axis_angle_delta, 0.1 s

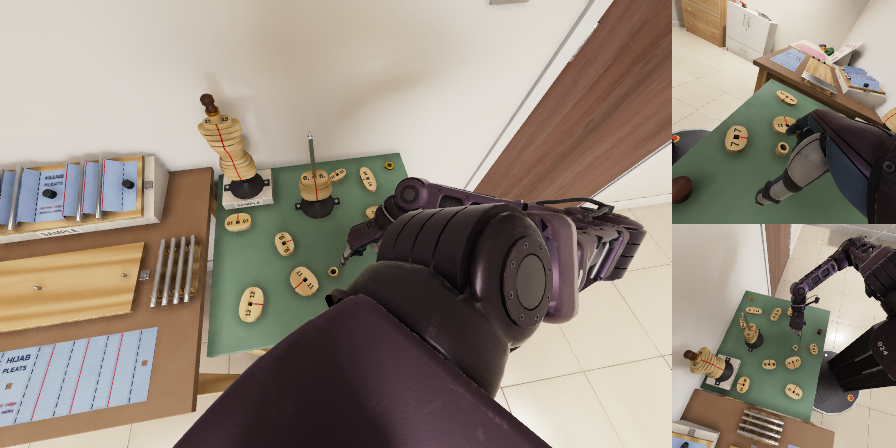R 199 -265 90, -21 24 -95, 68 73 4, 55, tips 12 -7 104, 12 85 105, 5 37 62, -9 34 55, -18 33 50. Base. Head -49 61. Camera 92 -53 681, 32 -37 -87, -76 -65 0

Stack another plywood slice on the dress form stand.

position: -2.3 4.7 -3.1; rotation: -0.12 -0.06 0.99 15.5; gripper: 5.5; thumb: 0.0 -0.1 0.0; index: 0.0 -0.1 0.0; middle: 0.0 0.0 0.0; little: 0.0 0.0 0.0
base: 0.0 0.0 0.0
head: 0.1 0.0
